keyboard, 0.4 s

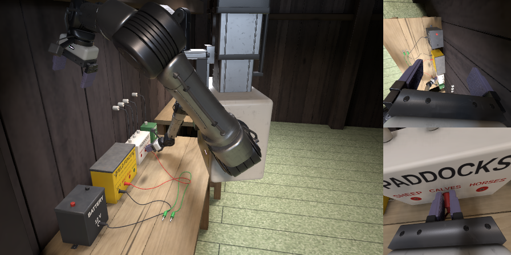R -292 822 1591, -86 48 15, 17 -1 99, 14. L -346 152 765, -40 91 13, -84 -42 34, 94. Base. Camera 887, 0 39 92, 100 0 0

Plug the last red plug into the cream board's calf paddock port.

R> z14
